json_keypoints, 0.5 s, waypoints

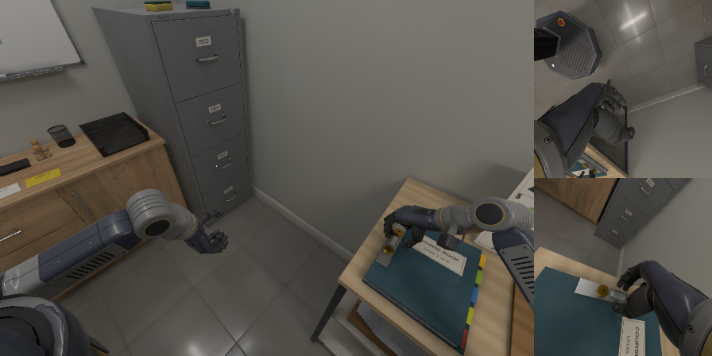R 521 -283 63, 0 -1 -100, 72 70 -1, 29, tips 15 23 125, 24 67 126, 6 67 125, -10 40 66, -21 39 59. L 445 217 102, 84 -34 -43, 43 -9 90, 47, tips 15 -16 124, 21 -78 125, 4 -78 125, -13 -78 122, -28 -80 109. Base. Camera 114 16 596, 73 14 -66, 19 -98 0
{"right": {"points": [521.3, -282.5, 183.0, 503.6, -300.3, 63.2, 538.6, -266.2, 62.9], "thumb": [15.4, 23.1, 125.4], "index": [23.6, 67.0, 125.6], "middle": [6.3, 67.0, 125.2], "ring": [-9.9, 40.5, 65.8], "little": [-21.4, 39.5, 59.3]}, "left": {"points": [345.1, 258.0, 153.8, 459.7, 214.0, 132.2, 431.1, 220.1, 71.9], "thumb": [15.1, -16.0, 124.4], "index": [21.1, -78.1, 125.4], "middle": [4.1, -77.9, 125.5], "ring": [-12.6, -78.2, 121.8], "little": [-27.7, -80.2, 109.0]}, "base": [0.0, 0.0, 0.000]}

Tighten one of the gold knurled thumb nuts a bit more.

{"right": {"points": [559.3, -306.6, 185.0, 550.0, -327.2, 64.9, 570.3, -285.5, 65.1], "thumb": [14.8, 26.1, 124.6], "index": [23.7, 67.1, 125.3], "middle": [6.4, 67.5, 125.5], "ring": [-9.9, 40.6, 65.8], "little": [-21.2, 39.3, 58.9]}, "left": {"points": [345.8, 258.2, 152.2, 460.3, 213.8, 131.3, 432.2, 219.8, 71.0], "thumb": [15.3, -16.5, 124.4], "index": [21.2, -78.3, 125.4], "middle": [4.2, -77.4, 125.7], "ring": [-12.6, -78.0, 121.7], "little": [-27.8, -80.7, 109.0]}, "base": [0.1, 0.1, 0.000]}
